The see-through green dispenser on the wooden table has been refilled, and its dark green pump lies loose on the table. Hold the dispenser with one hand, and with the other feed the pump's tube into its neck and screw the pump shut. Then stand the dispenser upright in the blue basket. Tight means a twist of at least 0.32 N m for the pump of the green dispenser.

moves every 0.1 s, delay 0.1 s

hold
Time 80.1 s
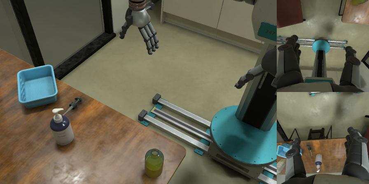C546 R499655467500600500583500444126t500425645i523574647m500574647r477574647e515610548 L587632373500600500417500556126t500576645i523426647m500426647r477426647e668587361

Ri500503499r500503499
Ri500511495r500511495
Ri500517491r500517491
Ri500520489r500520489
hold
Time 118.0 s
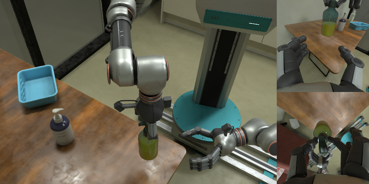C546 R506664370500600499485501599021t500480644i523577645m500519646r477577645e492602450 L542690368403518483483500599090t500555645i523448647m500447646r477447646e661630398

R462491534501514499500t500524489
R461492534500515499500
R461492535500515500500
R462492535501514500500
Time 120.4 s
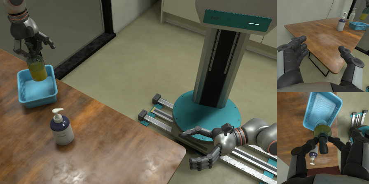C546 R396660455501600499565500576021t500480644i523577645m500519646r477577645e450605519 L542690368403517483483500599090t500555645i523448647m500447646r477447646e661629398

R481516512500503501500
R490517506
R496514502
R499509500
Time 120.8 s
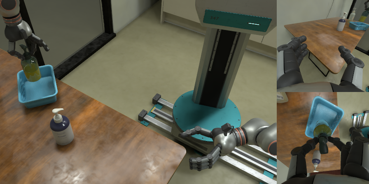C546 R389667460501600499567500574021t500480644i523577645m500519646r477577645e450608517 L542690368403518483483500599090t500555645i523448647m500447646r477447646e661629398

R500504500
hold
R500499500500501500500
hold
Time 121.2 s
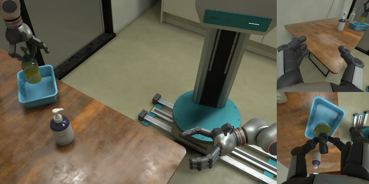C546 R388669460500600499568500574021t500480644i523577645m500519646r477577645e449609517 L542690368403517483483500599090t500555645i523448647m500447646r477447646e661629398

hold
R501503500
R501508500
R500515500
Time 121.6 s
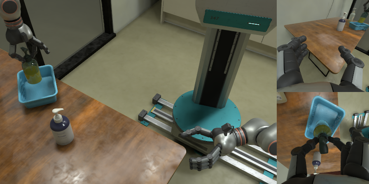C546 R388670460500600499568500573021t500480644i523577645m500519646r477577645e449609517 L542690368403517483483500599090t500555645i523448647m500447646r477447646e661629398

R500521500
R500524500
R500523500
R500519500
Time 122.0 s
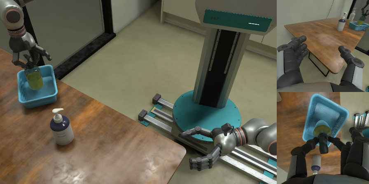C546 R388680460501600500568500573021t500480644i523577645m500519646r477577645e449613516 L542690368403518483483500599090t500555645i523448647m500447646r477447646e661629398

R500514500
R500510500
R500506500
R500503500
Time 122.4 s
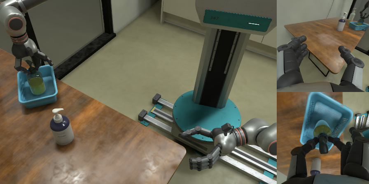C546 R388686460501600499568500573021t500480644i523577645m500519646r477577645e449616516 L542690368403518483483500599090t500555645i523448647m500447646r477447646e661629398

R500502500
hold
hold
R500502500t500518493m500470486
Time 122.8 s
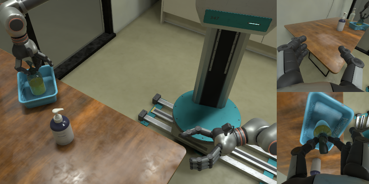C546 R388686460500600499568500573021t500480644i523577645m500519646r477577645e449616515 L542690368403517483483500599090t500555645i523448647m500447646r477447646e661629398

Rt500506498m500489497 L500500500
Rt500499500m500501500
Rt500499500m500501500
Rt500499500m500502500
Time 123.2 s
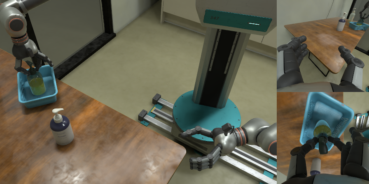C546 R389686460500600499568500573024t500478644i523577645m500520647r477577645e449616516 L542690368403517483483500599090t500555645i523448647m500447646r477447646e661629398

Rt500498500m500502500
Rt500494500i500506497m500506500r500506497
Rt500486501i500513493m500512500r500515492
Rt500478500i500518490m500516500r500517491
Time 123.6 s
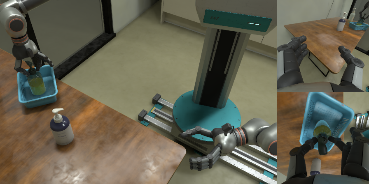C546 R388687460500600499568500573032t500475644i523580644m500524647r477580644e449616516 L542690368403517483483500599090t500555645i523448647m500447646r477447646e661629398

Rt500473499i500515491m500518500r500516490
Rt500481500i500510493m500517500r500512491
Rt500490500i500509493r500506495
hold
